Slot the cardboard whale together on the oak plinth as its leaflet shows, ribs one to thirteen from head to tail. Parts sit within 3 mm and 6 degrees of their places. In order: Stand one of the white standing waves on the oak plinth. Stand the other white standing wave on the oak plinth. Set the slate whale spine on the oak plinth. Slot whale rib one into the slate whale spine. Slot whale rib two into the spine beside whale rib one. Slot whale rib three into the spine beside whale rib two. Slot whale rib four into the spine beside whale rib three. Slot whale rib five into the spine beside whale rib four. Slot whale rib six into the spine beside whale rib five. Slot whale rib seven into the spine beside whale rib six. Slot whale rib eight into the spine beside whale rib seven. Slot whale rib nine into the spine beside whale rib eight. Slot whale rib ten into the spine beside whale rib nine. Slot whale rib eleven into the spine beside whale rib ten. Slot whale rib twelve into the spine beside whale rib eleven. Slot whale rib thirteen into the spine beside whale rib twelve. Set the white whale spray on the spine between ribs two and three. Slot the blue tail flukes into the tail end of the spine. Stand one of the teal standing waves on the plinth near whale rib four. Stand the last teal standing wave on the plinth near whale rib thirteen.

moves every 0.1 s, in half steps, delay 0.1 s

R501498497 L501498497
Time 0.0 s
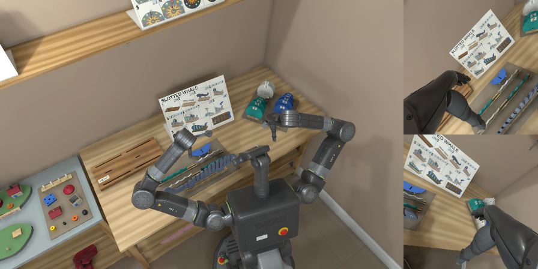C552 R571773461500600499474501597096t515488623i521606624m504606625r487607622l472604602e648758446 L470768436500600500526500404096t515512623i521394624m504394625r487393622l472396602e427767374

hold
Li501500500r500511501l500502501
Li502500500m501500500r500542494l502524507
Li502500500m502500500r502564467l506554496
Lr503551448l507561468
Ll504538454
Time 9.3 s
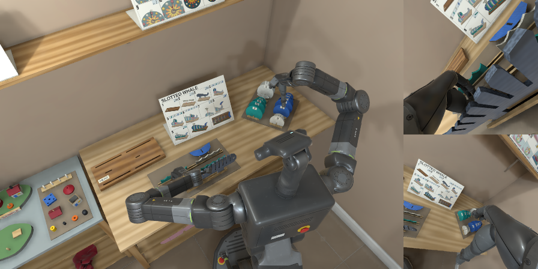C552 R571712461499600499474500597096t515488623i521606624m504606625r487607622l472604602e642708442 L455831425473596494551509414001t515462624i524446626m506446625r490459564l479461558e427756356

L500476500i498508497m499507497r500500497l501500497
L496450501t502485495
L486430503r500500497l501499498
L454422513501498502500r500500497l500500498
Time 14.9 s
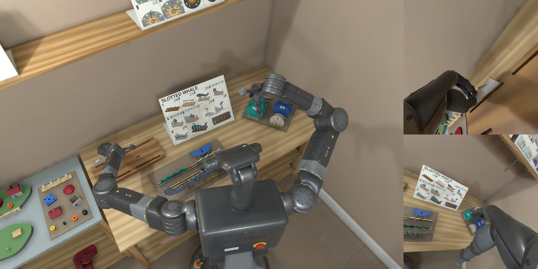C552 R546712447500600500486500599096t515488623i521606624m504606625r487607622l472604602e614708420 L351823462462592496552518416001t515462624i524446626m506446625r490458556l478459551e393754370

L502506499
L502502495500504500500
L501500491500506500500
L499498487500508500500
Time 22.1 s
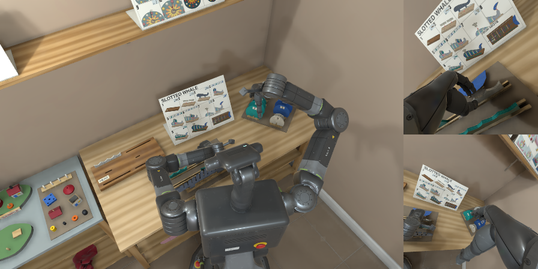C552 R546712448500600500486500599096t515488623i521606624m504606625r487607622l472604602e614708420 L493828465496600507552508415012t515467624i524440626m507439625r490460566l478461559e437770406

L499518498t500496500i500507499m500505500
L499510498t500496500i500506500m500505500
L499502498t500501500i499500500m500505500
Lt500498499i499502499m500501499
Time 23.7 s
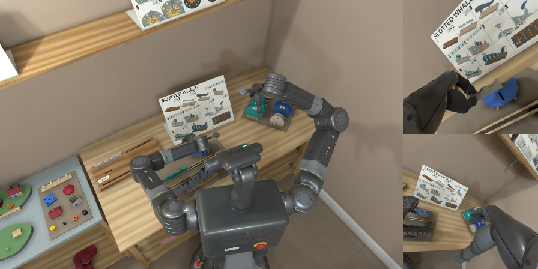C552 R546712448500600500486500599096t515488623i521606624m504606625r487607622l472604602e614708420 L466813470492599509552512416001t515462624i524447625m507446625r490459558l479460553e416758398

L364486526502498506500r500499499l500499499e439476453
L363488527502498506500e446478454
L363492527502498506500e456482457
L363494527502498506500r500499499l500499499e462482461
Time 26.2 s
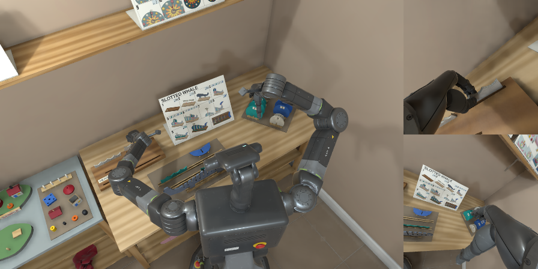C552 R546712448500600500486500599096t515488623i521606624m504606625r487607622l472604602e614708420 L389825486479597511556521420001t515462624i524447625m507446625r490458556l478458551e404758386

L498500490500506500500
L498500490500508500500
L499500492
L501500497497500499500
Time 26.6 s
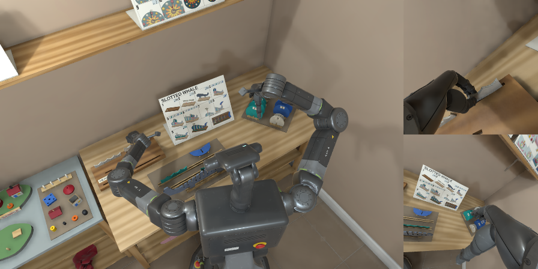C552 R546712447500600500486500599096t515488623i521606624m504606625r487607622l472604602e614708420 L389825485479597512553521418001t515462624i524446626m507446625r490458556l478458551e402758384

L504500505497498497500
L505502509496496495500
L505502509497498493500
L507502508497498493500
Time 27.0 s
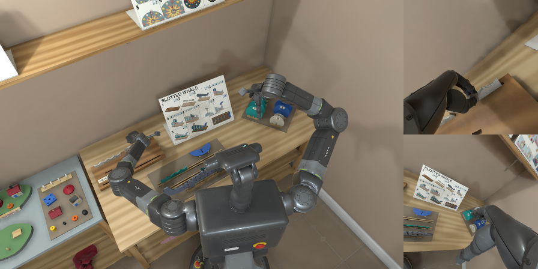C552 R546712448500600500486500599096t515488623i521606624m504606625r487607622l472604602e614708420 L389827486482598509555518418001t515462624i524446626m507446625r490458556l478458551e404758386

L504502505499498492500
L501506502499498492500
L497508499499500492500
L499510498499500492500
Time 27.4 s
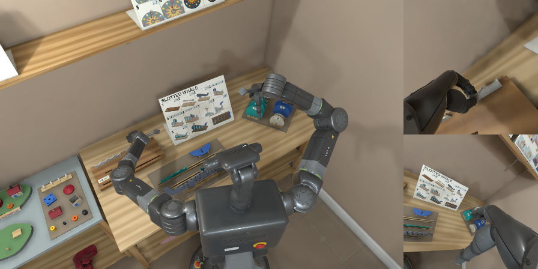C552 R546712447500600500486500599096t515488623i521606624m504606625r487607622l472604602e614708420 L390828487488599508556514418001t515462624i524447625m507446625r490458556l478458551e405759388

L499510498500500494500
L497510499500500494500
L497506499500500494500
L499502498
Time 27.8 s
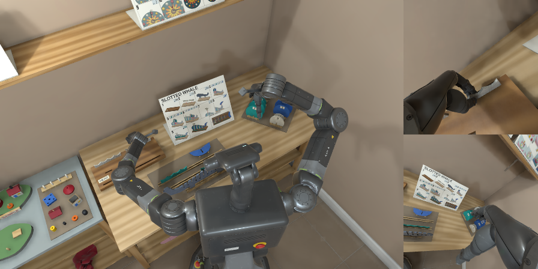C552 R546712447500600500486500599096t515488623i521606624m504606625r487607622l472604602e614708420 L389831487492599507557510418001t515462624i524447625m507446625r490458556l478458551e406760388

hold
hold
hold
hold
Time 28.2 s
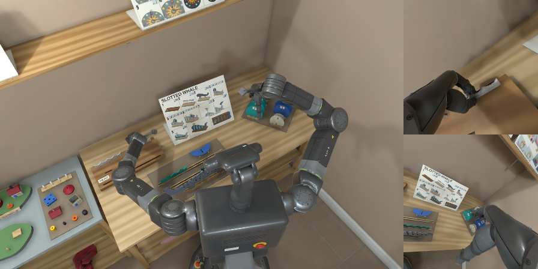C552 R546712447500600500486500599096t515488623i521606624m504606625r487607622l472604602e614708420 L389831487494600507557510418001t515462624i524447625m507446625r490458556l478458551e406760388

hold
L503498497
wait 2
L504496499t501488496i499506498m499506497r500499500
L504492499t500496499i500502499m500502499
L504488499t500501500i500499500m500499500r500501500
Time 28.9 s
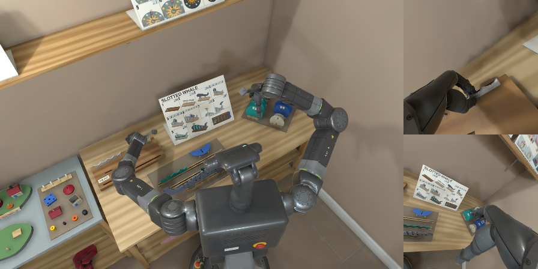C552 R546712448500600500486500599096t515488623i521606624m504606625r487607622l472604602e614708420 L389831487494600507557510418001t515462624i524446626m507446625r490458556l478458551e406760388

L504482499t500501500m500499500r500501500
L503470497t500502500i499499500m500499500
L503458497t500502500i499498500m500498500
L509458495500506500500t500505500i500494500m500495500r500500501l500500501e485476489
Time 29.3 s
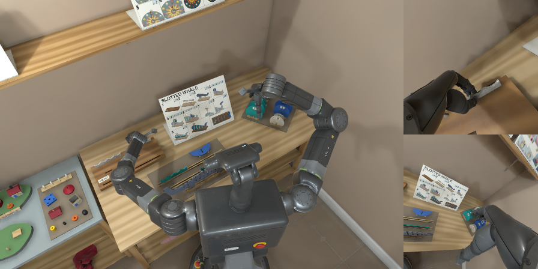C552 R546712448500600500486500599096t515488623i521606624m504606625r487607622l472604602e614708420 L390828487494600507557510418005t515464624i524444626m507444626r490458556l478458551e405759387

L520462490500516500500t500506500i500492500m500493500r500500503l500502504e480476482
L541466478500534500500r500501503l500501503e469476469
L559464469499550498500r500501507l501502505
L571464462497560499500r500501505l500500503
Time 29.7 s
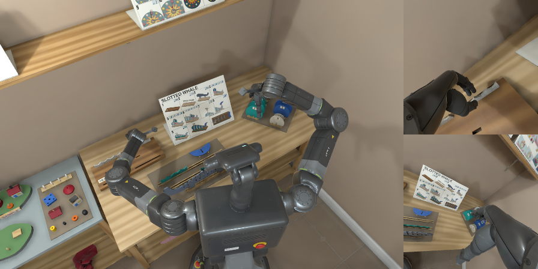C552 R546712448500600500486500599096t515488623i521606624m504606625r487607622l472604602e614708420 L393821485494599508548510413018t514470624i524437626m507437625r490458559l478460554e401754383

L577464460497566499500l500500503
L581466460497568499500r500500502l500500502
L581468460497568499500r500500503l501501503
L581470460497568499500r500500502
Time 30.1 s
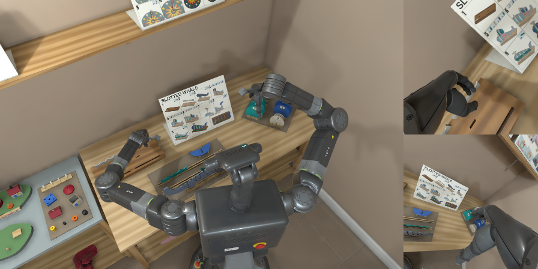C552 R546712447500600500486500599096t515488623i521606624m504606625r487607622l472604602e614708420 L408815478498600508507508401019t515471624i523436626m507436626r490459564l478460557e394750375

L579470461497568499500m499500500
L581470460497568499500
L581472460497568499500
L581472460497568499500
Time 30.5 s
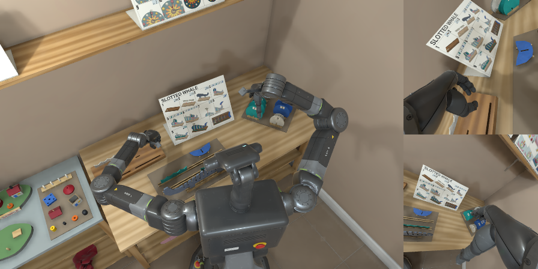C552 R546712447500600500486500599096t515488623i521606624m504606625r487607622l472604602e614708420 L425809469501600506457506410020t515471624i523436626m506436626r490460566l479461560e392748371

L582472462497568499500e508500516
L582474462498568501500e511498524
L581474460498568501500e516502530
L583474460498568501500e520506535
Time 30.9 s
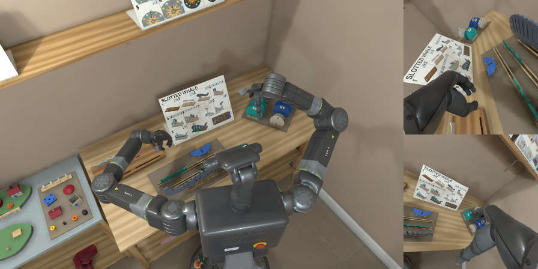C552 R546712448500600500486500599096t515488623i521606624m504606625r487607622l472604602e614708420 L441804462503600504422505438020t515471624i523436626m506436626r490460566l479461560e394748375

L581472460498568501500e524504540
L581474460498568501500e529502547
L581476460498568501500e532498550
L581478460498566501500
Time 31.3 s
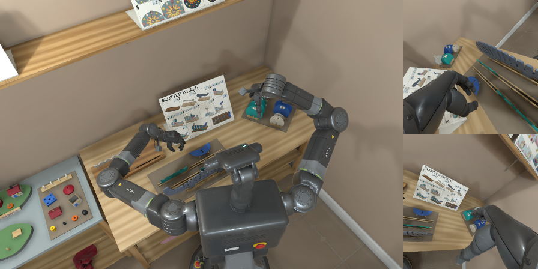C552 R546712447500600500486500599096t515488623i521606624m504606625r487607622l472604602e614708420 L457799454504600502402504480020t515471624i523436626m506436626r490460566l479461560e399748383

L581478460499566503500
L579478461499566503500
L581480460499568503500
L579482461499566503500e556494558
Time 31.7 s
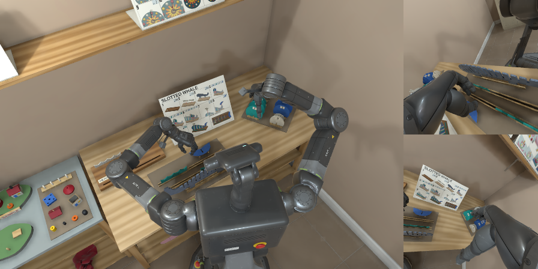C552 R546712448500600500486500599096t515488623i521606624m504606625r487607622l472604602e614708420 L472795446502600500403502525020t515471624i523436626m506436626r490460566l479461560e408749393

L581484460501566502500e561492558
L579490459501566502500e566494556
L579496459501566502500e572500554
L571514462501560502500e571506546
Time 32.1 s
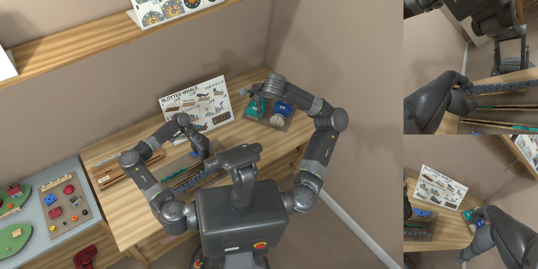C552 R546712448500600500486500599096t515488623i521606624m504606625r487607622l472604602e614708420 L488793439501600500425501566020t515471624i523436626m506436626r490460566l479461560e420747404

L561530468501552502500
L537534479500532500500
L514528491
L499514496
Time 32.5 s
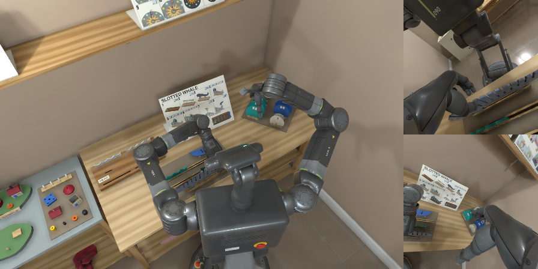C552 R546712448500600500486500599096t515488623i521606624m504606625r487607622l472604602e614708420 L498798434500600500447500585020t515471624i523436626m506436626r490460566l479461560e429750409

hold
hold
L499498498
hold
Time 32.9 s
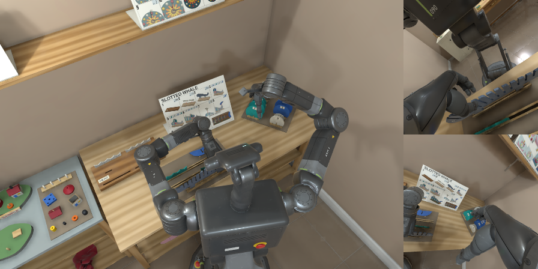C552 R546712447500600500486500599096t515488623i521606624m504606625r487607622l472604602e614708420 L498800433500600500447500585020t515471624i523436626m506436626r490460566l479461560e429751409

Le501488504
Le500470506
Le498456507
L499498498e501450508
Le502456506
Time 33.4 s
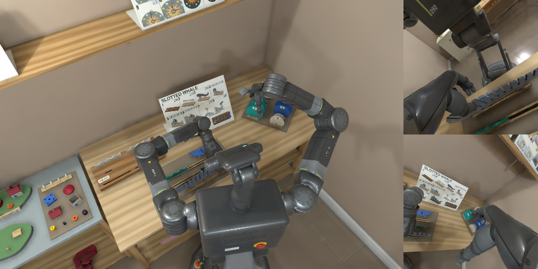C552 R546712448500600500486500599096t515488623i521606624m504606625r487607622l472604602e614708420 L498800433500600500447500585020t515471624i523436626m506436626r490460566l479461560e429743410

hold
hold
hold
hold
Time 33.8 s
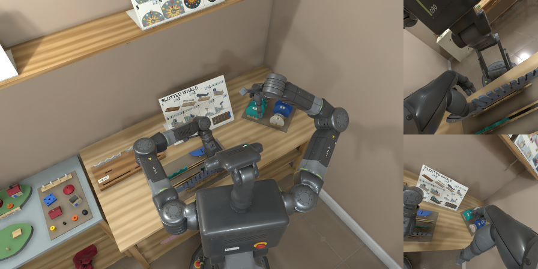C552 R546712448500600500486500599096t515488623i521606624m504606625r487607622l472604602e614708420 L498800433500600500447500585020t515471624i523436626m506436626r490460566l479461560e429740410

L496520500t500498500i500504500m500503500
L494540500t500495500i500507500m500505500e505516502
L495548498501502502500m500505500
L497538499t500495500i500507499m500506500
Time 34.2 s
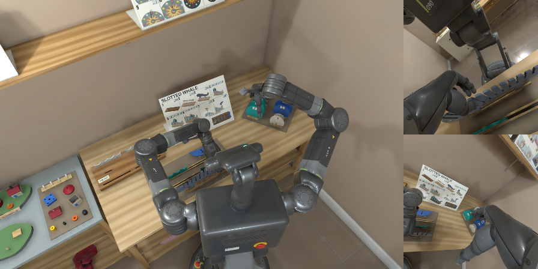C552 R546712448500600500486500599096t515488623i521606624m504606625r487607622l472604602e614708420 L497805434500600500447500585013t515468624i524441626m506440626r490460566l479461560e429742410

L499524498t500496500i500507500m500506500
L499512498t500496500i500506500m500506500
Lt500495500m500506499
Lt501493498i499505498m500503498l500500499
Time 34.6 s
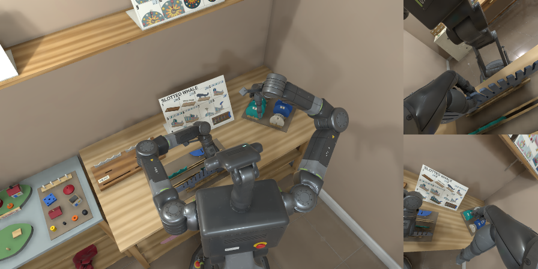C552 R546712447500600500486500599096t515488623i521606624m504606625r487607622l472604602e614708420 L497810434499600500448499585003t515465625i524447626m506447626r490460566l479461560e430745410

Lt502485494i498507496m500505496r500500497l500500497
L499498498t503479491i497510495m500507495
L499488498r500500497l501499497
L499474498i497512496m499508496r500500497l501499498
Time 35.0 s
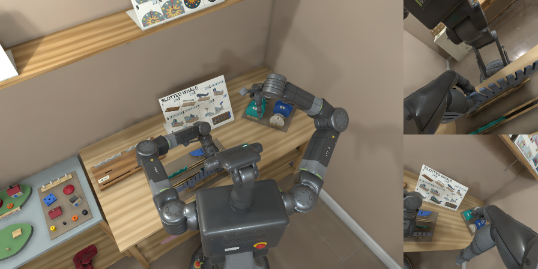C552 R546712448500600500486500599096t515488623i521606624m504606625r487607622l472604602e614708420 L497810434499600500448500585000t515462624i524447626m507447625r490460563l479461557e430745410

L495450498499498498500t502481493l501499498
L489432498499492498500r500500497l500500498e480464493
L460426501497470497500e447462473
L428434502493450494500r499500497l500500498e417470451
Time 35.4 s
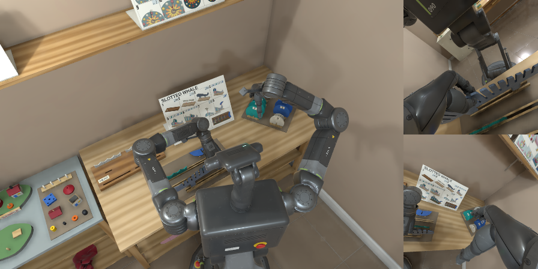C552 R546712448500600500486500599096t515488623i521606624m504606625r487607622l472604602e614708420 L495798434501600500441501581000t514462624i523448626m506447625r491460560l479460554e425739408

L407448504490436491500
L403460503492432490500
L403474503492432490500r500499498l500499498
L405480502494432490500e416498404
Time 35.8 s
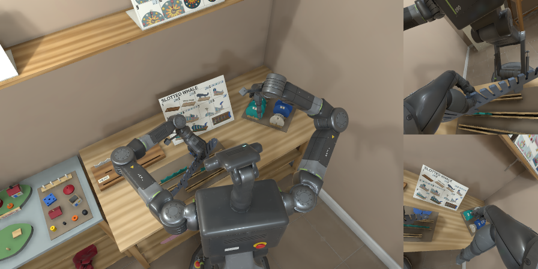C552 R546712447500600500486500599096t515488623i521606624m504606625r487607622l472604602e614708420 L476790435508600496412509547000t514462624i523448626m506447625r490460558l479459552e405737392

L405484502496432489500e425496400
L406486502498432488500e432498395
L406490502499432487500r500498499l500499500e441502392
L406490500500432489500
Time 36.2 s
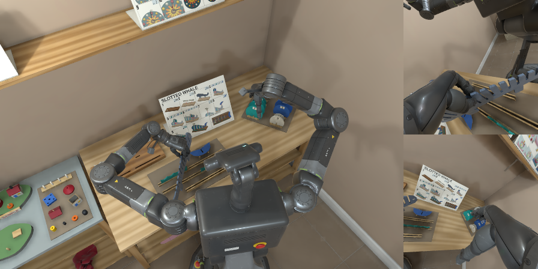C552 R546713447500600500486500599096t515488623i521606624m504606625r487607622l472604602e614708420 L460788436516599499402516508000t514462624i523448626m506447625r490459556l478459551e394736377

L406488502502434489500
L408492499502434489500
L410492500505432490500
L408492501505432490500
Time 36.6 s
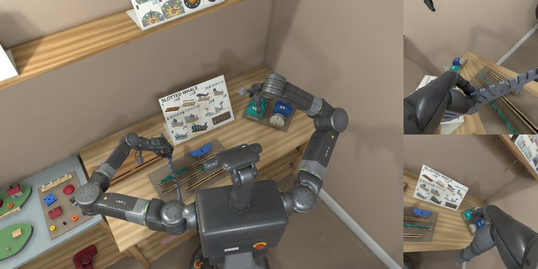C552 R545712447500600500486500599096t515488623i521606624m504606625r487607622l472604602e614708420 L439786437523597511413525458000t514462624i523448626m506447625r490457556l478458551e385737351

L410492500507432491500
L409492498510432492500
L412494500510434492500
L412496500510434494500
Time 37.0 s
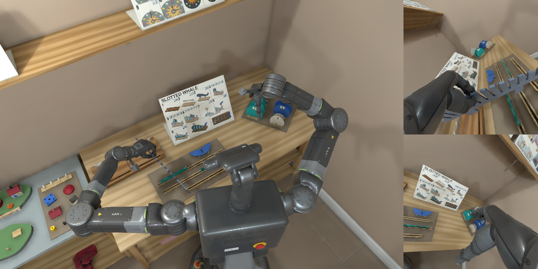C552 R545712447500600500486500599096t515488623i521606624m504606625r487607622l472604602e614708420 L421785437521594526442533426000t514462624i523448626m506447625r490457556l478458551e384737333

L415500501509434496500
L417502502509436496500
L431500503509444496500
L447502501508456499500
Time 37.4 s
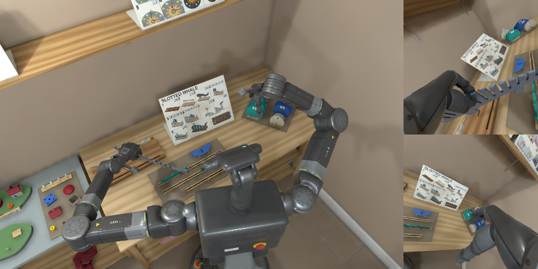C552 R546712447500600500486500599096t515488623i521606624m504606625r487607622l472604602e614708420 L404785438509592539479540411000t514462624i523448626m506447625r490457556l478458551e385735323

L455502500506462500500
L458504501506464500500
Re500498500 L456506502506464500500t504480492m499507497e503512490
L453508501507464502500
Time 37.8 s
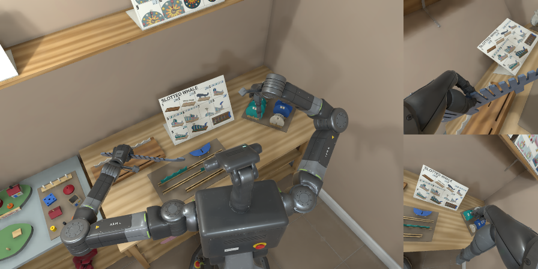C552 R546712447500600500486500599096t515488623i521606624m504606625r487607622l472604602e614708420 L394787438499590544502544410000t514462624i523448626m506447625r490457556l478458551e385736320

L452508503507462502500
L448518503507456502500
L436530505510446503500
L429548506510444505500
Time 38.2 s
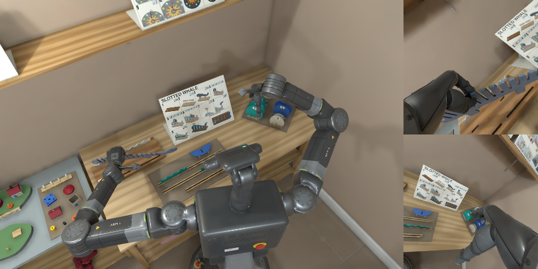C552 R546712447500600500486500599096t515488623i521606624m504606625r487607622l472604602e614708420 L385790439488588546523547415000t514462624i523448626m506446625r490457556l478458551e385738321

L440572506510452505500
L458582503506466504500
L481564501503482503500
L496536500
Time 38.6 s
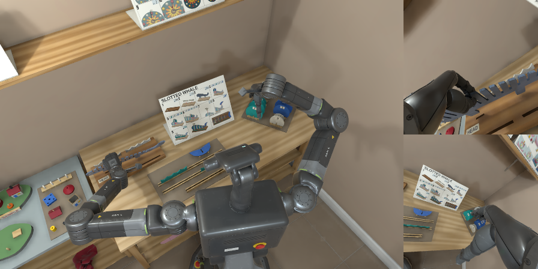C552 R545712447500600500486500599096t515488623i521606624m504606625r487607622l472604602e614708420 L373805440472585544545552428000t514462624i523448626m506446625r490457556l478458551e384738333

L502512499
hold
hold
L502498499
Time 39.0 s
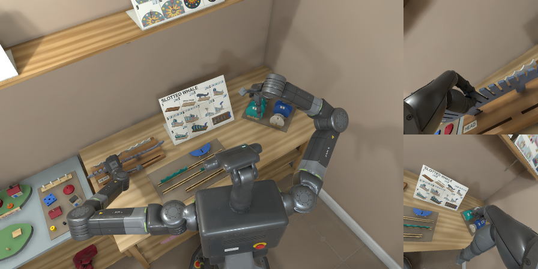C552 R546712447500600500486500599096t515488623i521606624m504606625r487607622l472604602e614708420 L373807440472585545546553428000t514462624i523448626m506446625r490457556l478458551e384738335

hold
L503502501504498500500
L503506503511494500500
L503508503
L503508501
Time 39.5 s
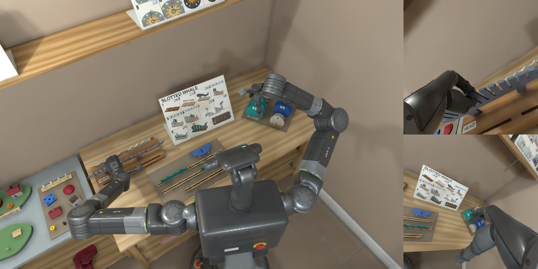C552 R546712447500600500486500599096t515488623i521606624m504606625r487607622l472604602e614708420 L373808440471583547547556432000t514462624i523448626m506446625r490457556l478458551e384739337

L502504499499498498500
L505502496497500497500
L501500502492500495500
L497496508484500491500
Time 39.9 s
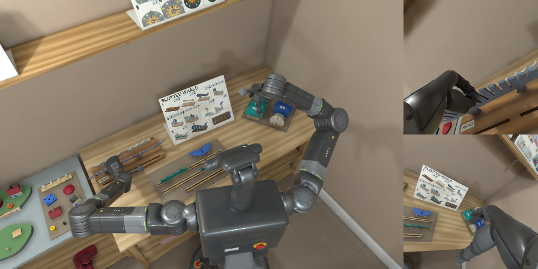C552 R546712447500600500486500599096t515488623i521606624m504606625r487607622l472604602e614708420 L373809440471583547548555432000t514462624i523448626m506446625r490457556l478458551e384739337

L494494513481498490500
L494494513484500491500
L494494513486500492500
L494496511488500492500
